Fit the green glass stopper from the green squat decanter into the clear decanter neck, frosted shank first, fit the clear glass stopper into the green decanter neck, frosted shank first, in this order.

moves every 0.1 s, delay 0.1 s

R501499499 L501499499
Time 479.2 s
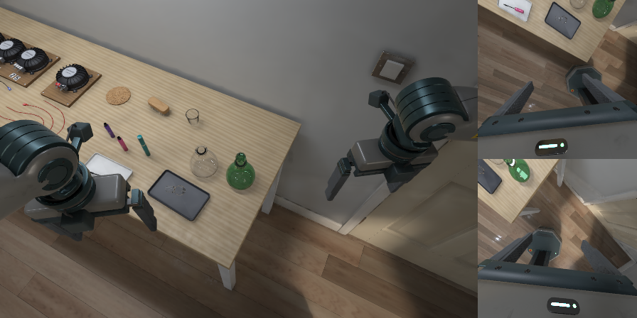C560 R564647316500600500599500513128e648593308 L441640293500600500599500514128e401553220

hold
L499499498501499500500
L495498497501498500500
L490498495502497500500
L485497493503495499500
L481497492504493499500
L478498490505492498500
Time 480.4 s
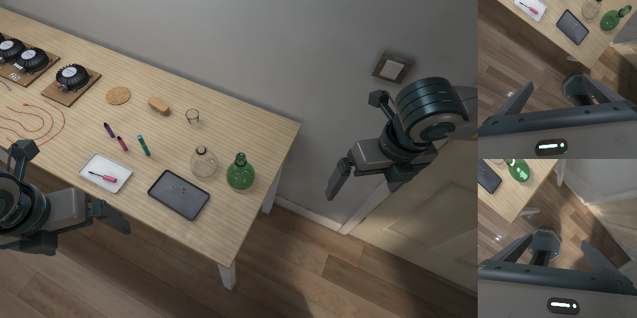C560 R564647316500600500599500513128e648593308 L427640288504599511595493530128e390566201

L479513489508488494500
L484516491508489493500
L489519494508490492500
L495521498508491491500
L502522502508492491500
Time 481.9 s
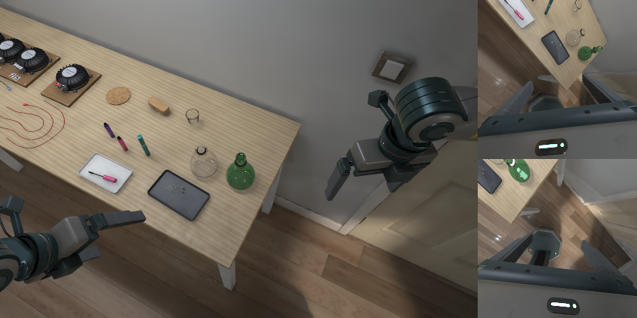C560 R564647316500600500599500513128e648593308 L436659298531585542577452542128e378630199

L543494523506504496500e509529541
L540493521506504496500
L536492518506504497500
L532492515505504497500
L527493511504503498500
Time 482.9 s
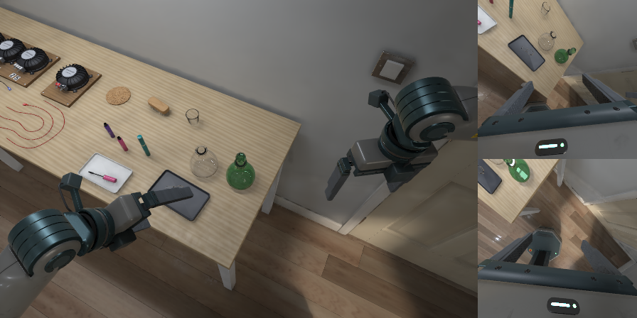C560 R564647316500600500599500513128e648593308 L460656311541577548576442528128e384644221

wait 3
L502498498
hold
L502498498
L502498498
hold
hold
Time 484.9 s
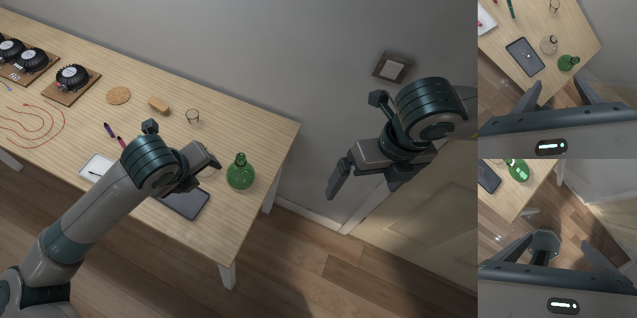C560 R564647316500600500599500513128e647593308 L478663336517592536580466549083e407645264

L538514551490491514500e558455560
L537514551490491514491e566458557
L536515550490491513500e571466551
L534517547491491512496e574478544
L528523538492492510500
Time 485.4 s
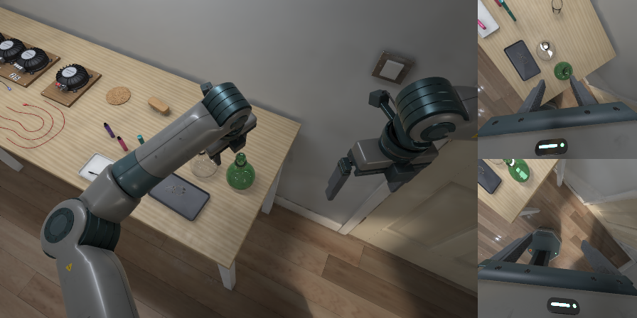C560 R564647317500600500599500513128e648593308 L495670358494598521577491564060e436627291

L522529529494494508500
L513534517
L506535508
L501530502
L499522500
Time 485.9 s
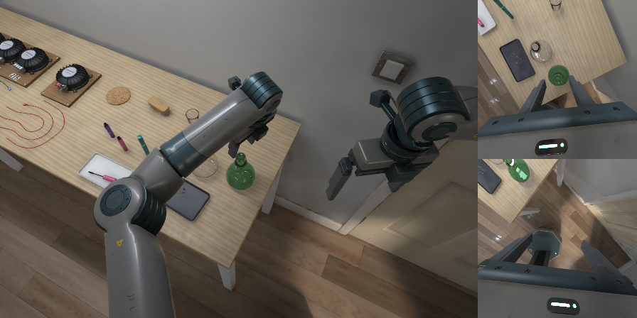C560 R565647316500600500599500513128e648593308 L501681366486598514574501568060e450628297

hold
hold
hold
hold
hold
hold
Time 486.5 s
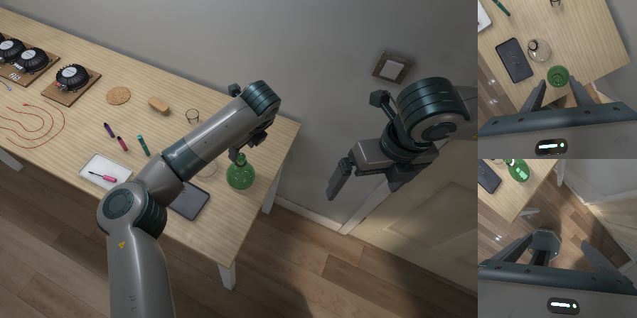C560 R565647316500600500599500513128e648593308 L501686366486598515574500568060e450632297

hold
L498499498
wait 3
L499499499
hold
hold
L500506499
L500513499
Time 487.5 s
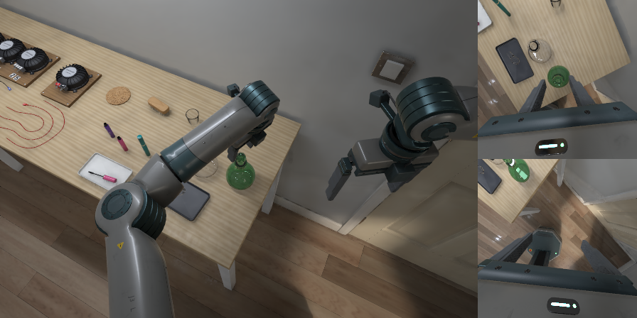C560 R565647316500600500599500513128e648593308 L500686366486598515574500568060e449632296

L500521499
L499525499
L499524499
L499520499
L500514498
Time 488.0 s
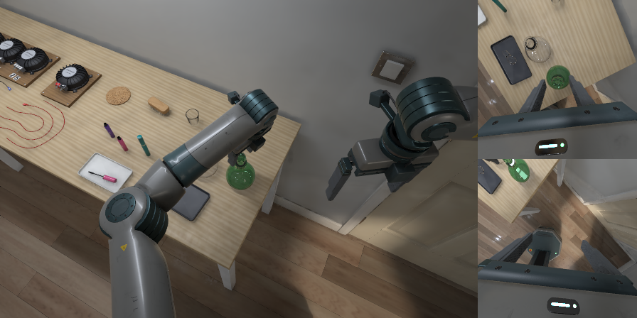C560 R565647316500600500599500513128e648593308 L500694366486598515574500568060e450637296

L500508498
hold
hold
L500500499500500500460
L500499499500500500460
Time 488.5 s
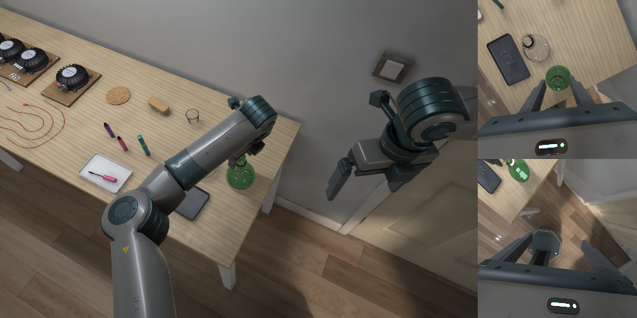C560 R565647316500600500599500513128e648593308 L500697366486598515574500568060e450638295

L500499499500500500460
L499499499500500500490
L499499499501500500490
L499499499501500500490
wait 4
L500490499
L500480499e501487503
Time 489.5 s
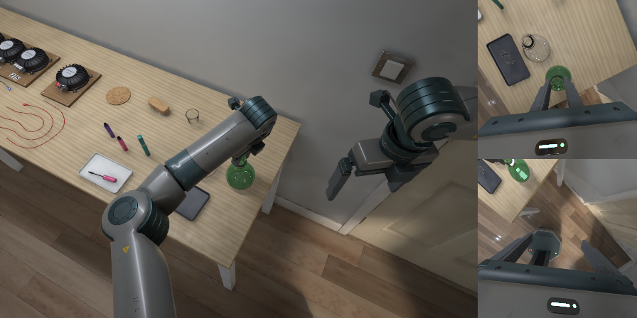C560 R565647316500600500599500513128e648593308 L500697366486598515574500568033e450638295

L499465499
L495456500
L479459505
L461466512
L444479517
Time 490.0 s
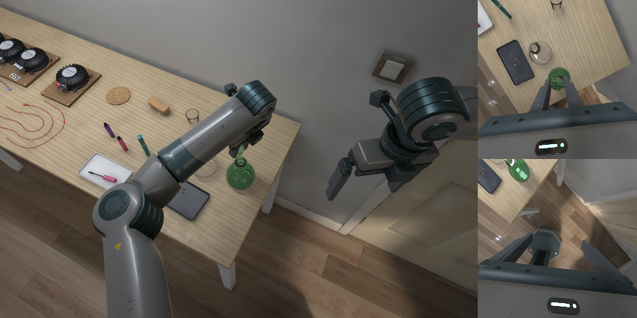C560 R565647316500600500599500513128e648593308 L497684367486598516574500568033e448632296

L435489520
L434498520e479492492
L439503519
L455511514
L472518508
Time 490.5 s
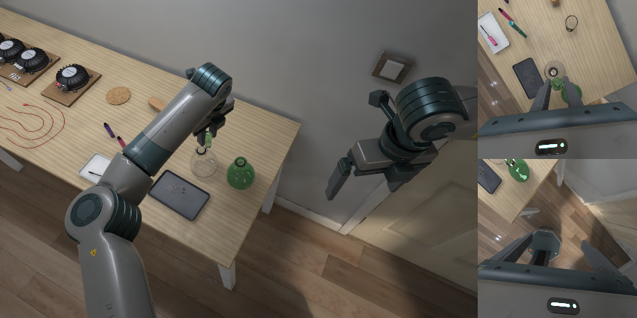C560 R564647316500600500599500513128e648593308 L472682376486598515574500568033e438627292

L487520503
L494516501
L498510499
hold
hold
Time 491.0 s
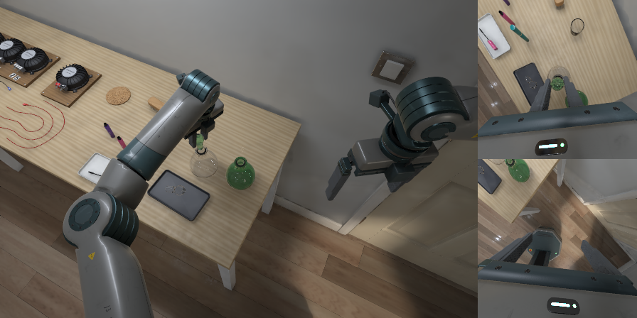C560 R564647316500600500599500513128e648593308 L468688377486598516574500568033e437630292

hold
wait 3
L502498499
hold
hold
hold
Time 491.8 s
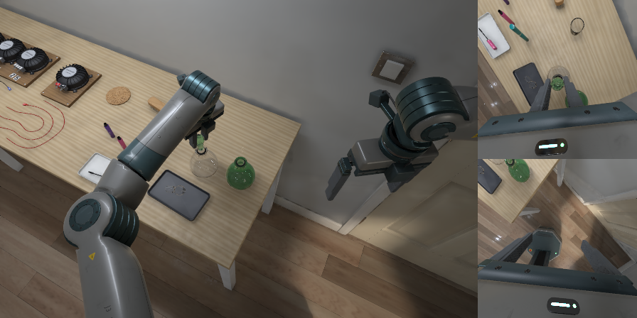C560 R564647316500600500599500513128e648593308 L469689377486598516574500568033e438631292

L500499499
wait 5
L500503498
L501508498
L501514498
L500517499
L500519499
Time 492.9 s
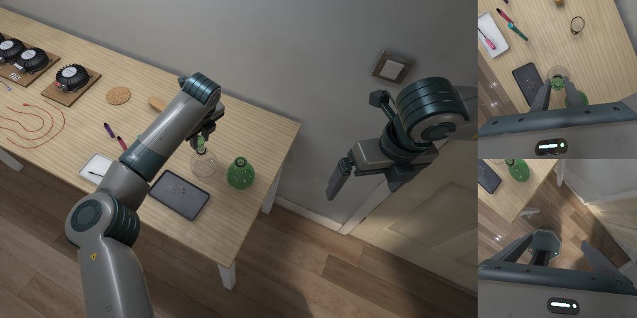C560 R564647316500600500599500513128e648593308 L469691377486598516574500568033e438632292

L500518498
L500516498
L500513499
hold
hold
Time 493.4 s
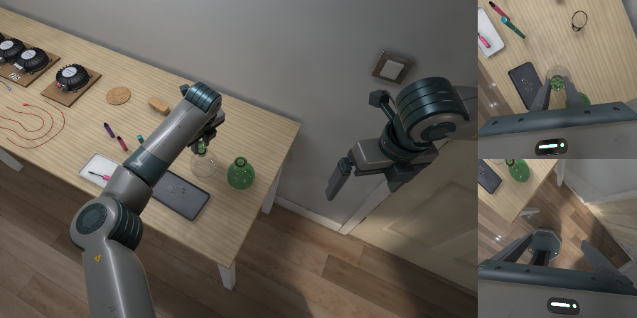C560 R564647316500600500599500513128e648593308 L469697377486598516574500568033e438635291

hold
hold
L500505498
L500502498
L500500498
L500498499
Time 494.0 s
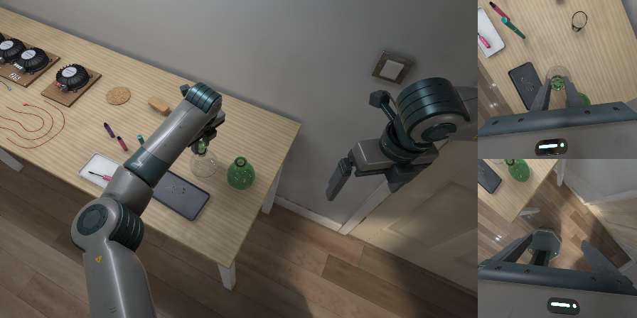C560 R565647316500600500599500513128e648593308 L469697377485598516574500568033e438636291

L501497499
hold
R500499498
hold
hold
L500497498
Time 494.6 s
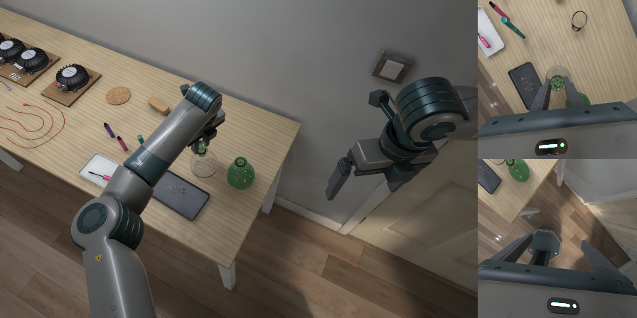C560 R564647316500600500599500513128e648593308 L469697378486598516574500568033e438635291

L500498498500500500521
hold
L500498498
hold
hold
hold
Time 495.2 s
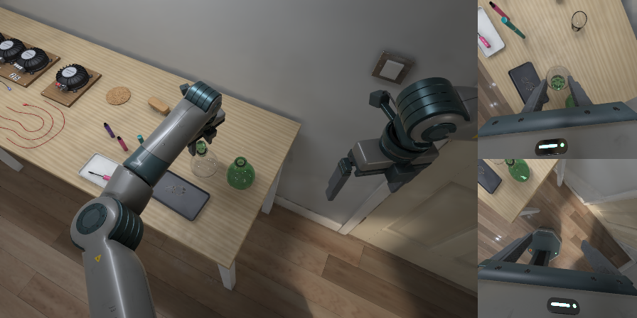C560 R564647316500600500599500513128e648593308 L469697377486598515574500568054e438635291

hold
L500488498
L500475498e502486504
L499457498500499500500e501474505
L499447495501497501500
L497455486502491504500
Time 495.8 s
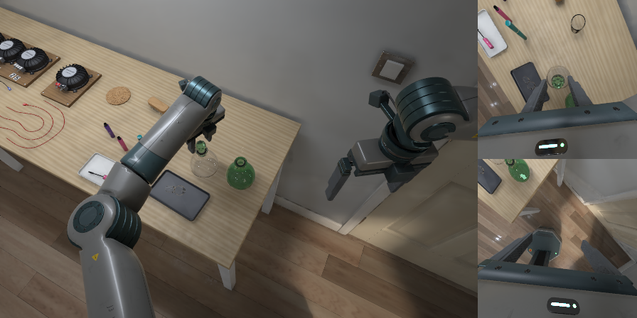C560 R564647316500600500599500513128e648593308 L469689377485598515573500568054e437629292

L495471475504485507500
L493490468505481509500
L492502465505479511500
L492514464506478511500e493510495
L493523464506478511500e495504497
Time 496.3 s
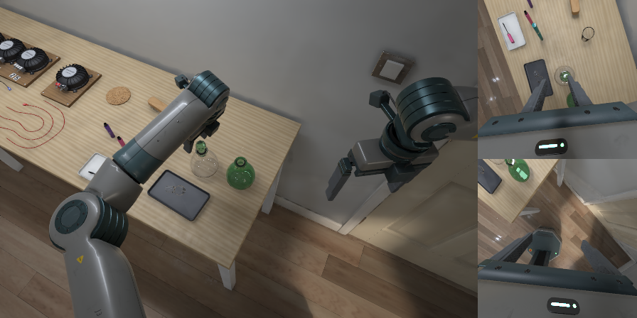C560 R564647316500600500599500513128e648593308 L466681368472595517557502582054e433628289

L493534465506477511500e497501498
L492543466505477511500e502507500
L491550469505479510500e505519500
L489553473504482509500e507529499
L486552480503486507500e505530497
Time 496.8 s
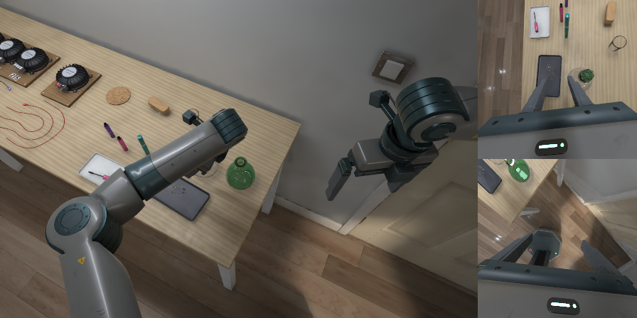C560 R564647316500600500599500513128e648593308 L463696355454588513530501595054e432633288

L483547488503490505500e503527496
L481542494
L481536498
L484527500
L489519501
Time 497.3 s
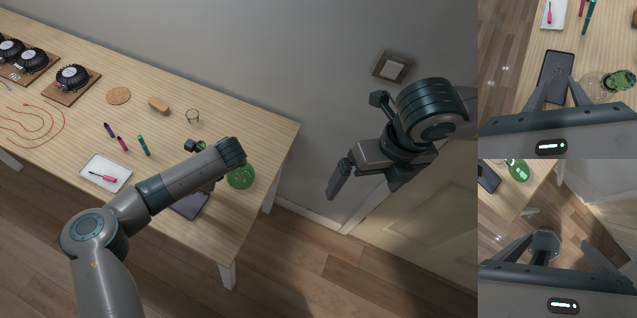C560 R564647316500600500599500513128e648593308 L457713352448585510519500598054e432641286

L494510500
hold
L499501499
hold
hold
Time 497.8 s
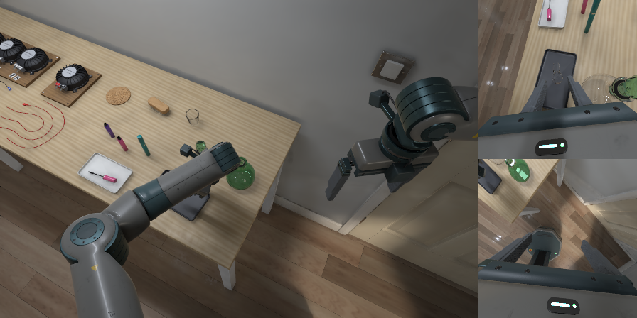C560 R564647316500600500599500513128e648593308 L454718352448585510519500598054e431643285

hold
L497505500
L493510500
L490516501
L488518501
L488518501500501500500
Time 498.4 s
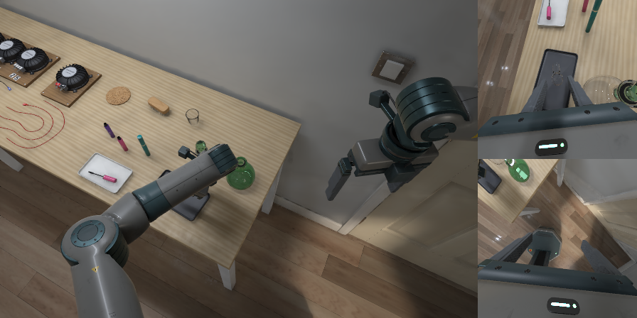C560 R564647316500600500599500513128e648593308 L452721352448585510519500598054e431644285

L489515501
L493511500
L496506500
hold
hold
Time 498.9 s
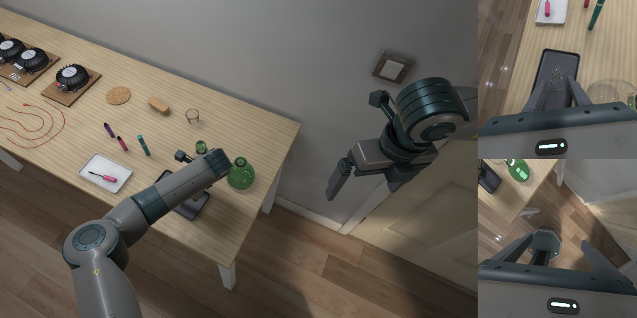C560 R564647316500600500599500513128e648593308 L449727353448585510520500598054e430647283

hold
L500499499500500500460
L500499499500500500460
L500499499500500500461
hold
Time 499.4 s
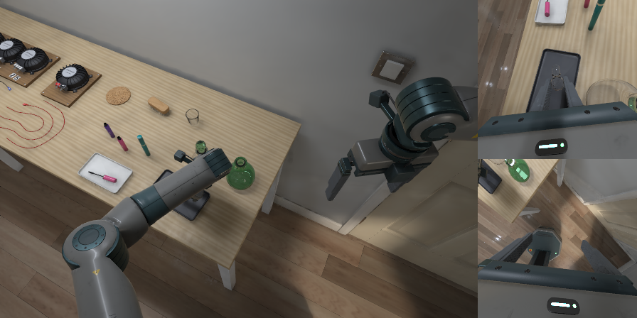C560 R564647316500600500599500513128e648593308 L449727353448585510520500598031e430647283

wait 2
L500488499e500492503
L501475499500500499500e496485502
L504461500500499493500e489477500
L509454500499498486500
L513452501498497480500
L516454502498497476500
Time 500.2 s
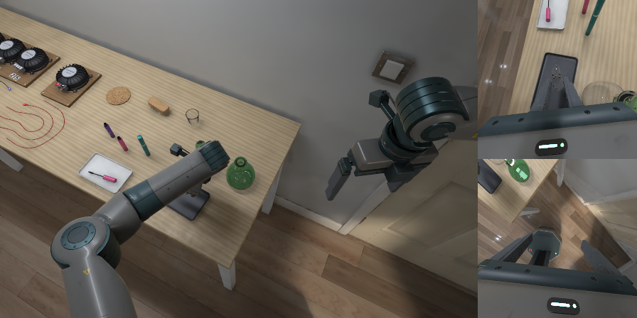C560 R564647316500600500599500513128e648593308 L450717353453588510519499598031e427642283

L517455503498496475500
L518457503498496474500
L520458503498496474500
L523460504498497473500
L527464505498497473500
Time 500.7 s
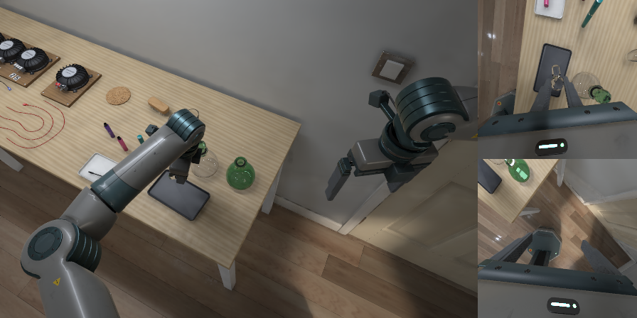C560 R564647316500600500599500513128e648593308 L457701355484599505514497599031e420635280

L531469506498497473500e500497501
L536475507498496473500
L541479509498496474500
L545483510498496473500
L546485510498497473500
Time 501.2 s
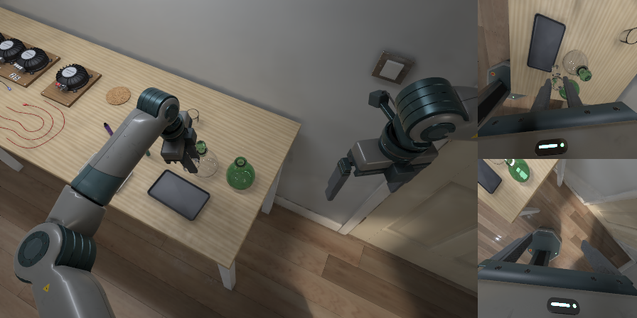C560 R564647316500600500599500513128e648593308 L470689358523597502507497600031e420635280

L546486510499497473500
L547486510499496473500
L547485510499496474500
L546485510498496474500
L544485510498496474500
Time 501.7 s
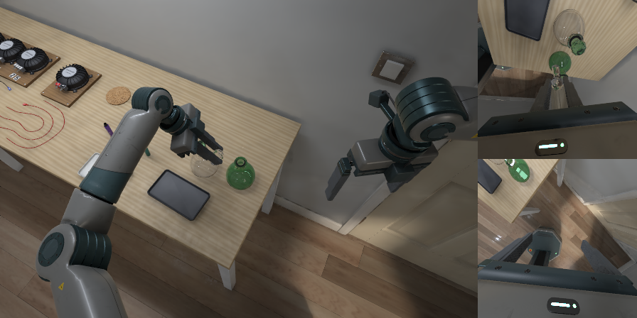C560 R564647316500600500599500513128e648593308 L489683362556583501501498600031e425643281

L541489510498497476500e519520505
L531501507499497482500e515519503
L521512504500498488500
L511518501
L504516499
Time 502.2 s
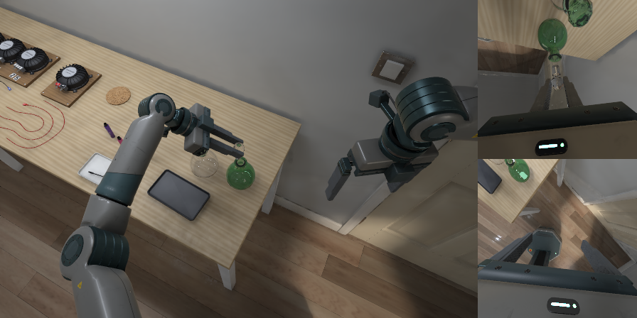C560 R564647316500600500599500513128e648593308 L502683366576566502497500600031e430651282

L502510499
hold
hold
L500500498
hold
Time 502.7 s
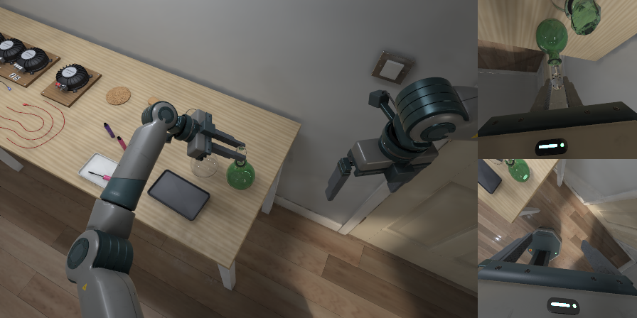C560 R564647316500600500599500513128e648593308 L503687366576564503497500600031e430652281

hold
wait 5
L500503499
L500508499
L500514499
L500518499
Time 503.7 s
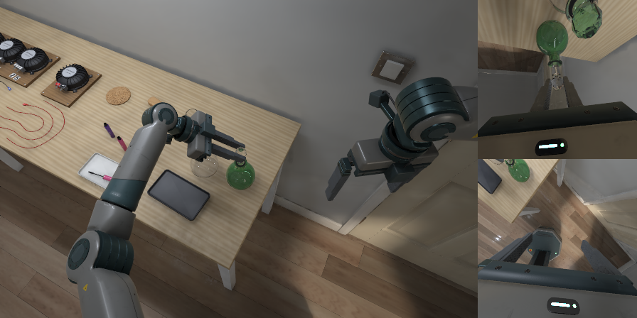C560 R564647316500600500599500513128e648593308 L502689366577564503497500600031e431654281

L500519499
L500518498
L500515498500500500500
L500513498
hold
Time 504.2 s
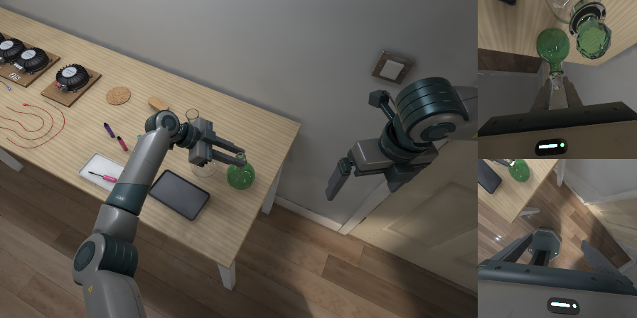C560 R564647316500600500599500513128e648593308 L502695366577564502497500600031e432657280

L500507499
hold
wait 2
L500505498
L500502498
L500500498
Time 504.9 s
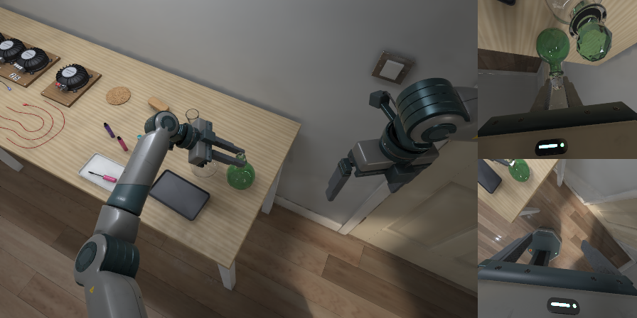C560 R564647316500600500599500513128e648593308 L502695366577564502497500600031e432657281

L500498499
hold
hold
hold
hold
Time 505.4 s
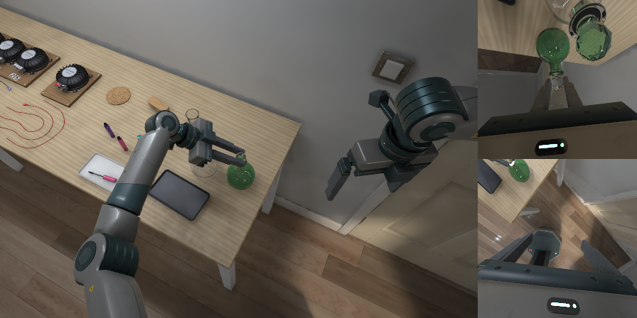C560 R564647316500600500599500513128e648593308 L502695366577564502497500600031e432657281

hold
L499497498
hold
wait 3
L500497498500500500523
hold
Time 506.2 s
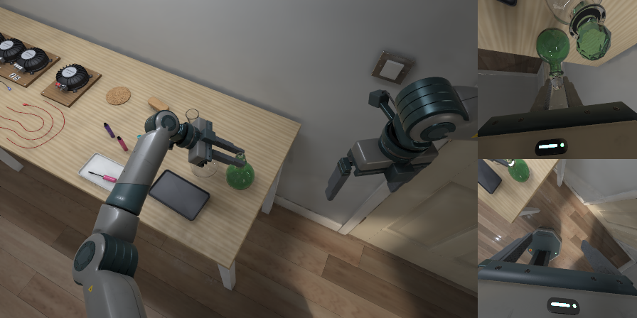C560 R564647316500600500599500513128e648593308 L502695366576565502497500600031e432656280

hold
hold
L498497499
L494490499
L488478498500500500511
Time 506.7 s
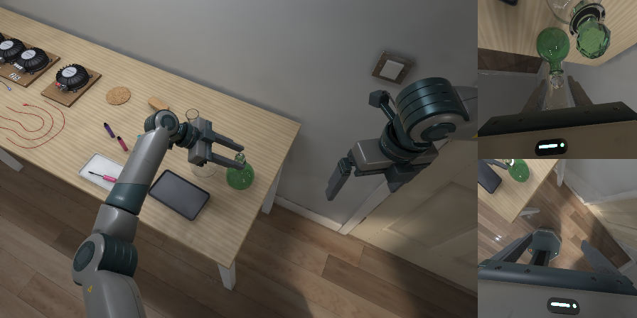C560 R564647316500600500599500513128e648593308 L502694366576564502497500600054e432656280

L483465498
L481454498500500500539
L482446498e489470505
L483444498500500500524
L485444498
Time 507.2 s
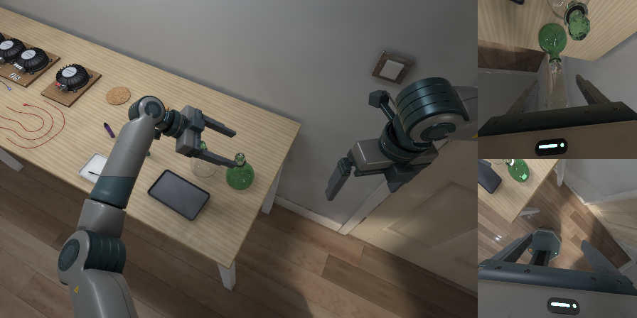C560 R564647316500600500599500513128e648593308 L494677365576565503496500600118e426647281

L488451498500501500510
L490461498
L493474498
L496485498
hold
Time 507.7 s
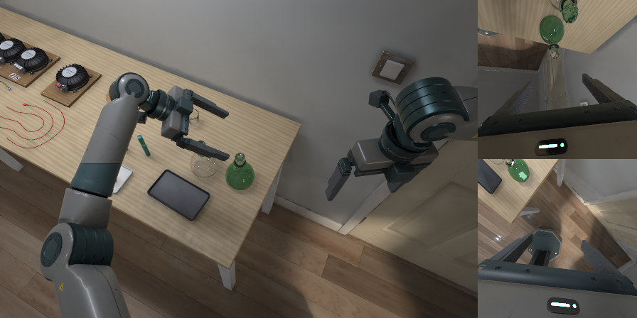C560 R564647316500600500599500513128e648593308 L491663365576565502497500600128e424640282

hold
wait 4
L502499499
hold
hold
hold
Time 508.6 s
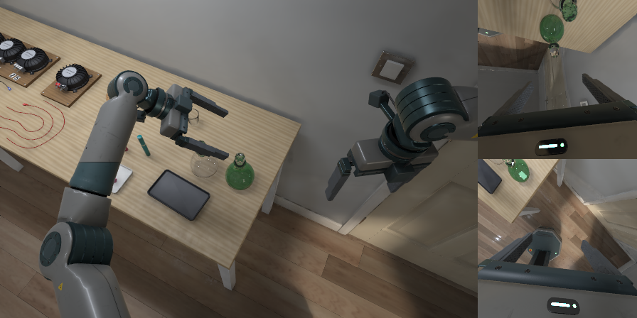C560 R564647316500600500599500513128e648593308 L491663365576564502497500600128e424639282

hold
hold
L500499498
hold
hold
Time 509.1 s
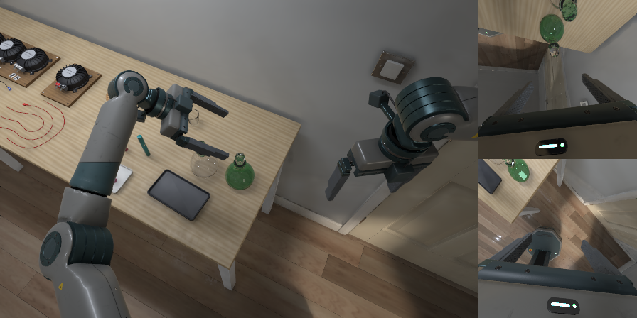C560 R564647316500600500599500513128e648593308 L491663365576564502497500600128e425639282

hold
hold
hold
hold
hold
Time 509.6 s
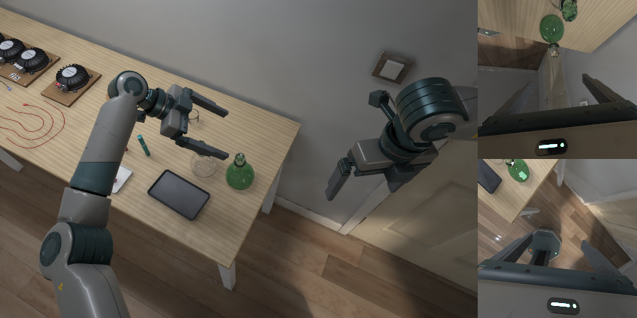C560 R564647316500600500599500513128e648593308 L491663365576564502497500600128e424639282

done
